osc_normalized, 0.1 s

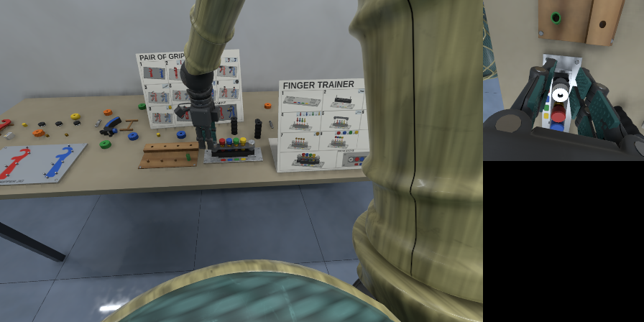R 659 -63 79, 0 0 -100, 91 -42 0, 31. Base. Head -17 46. Camera 127 -24 512, 67 -20 -72, -29 -96 0

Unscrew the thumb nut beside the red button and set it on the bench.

[0.021, -0.017, 0.004, 0.002, 0.002, -0.368, 0.45, 0.000, 0.000, 0.000, 0.000, 0.000]
